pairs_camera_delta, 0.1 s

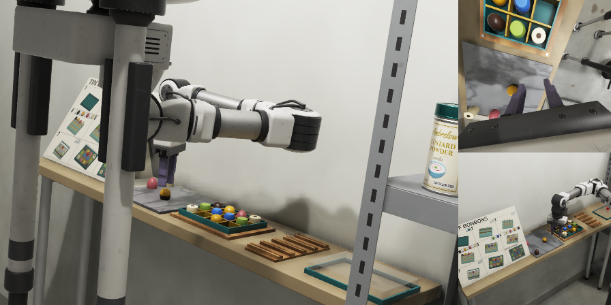R -158 70 1621, -12 98 17, -28 13 -95, 37. Camera 440, 12 -98 -17

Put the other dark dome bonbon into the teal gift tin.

position x=-46 y=-12 z=+37 rotation rx=-0.6 ry=+4.9 rz=+0.9
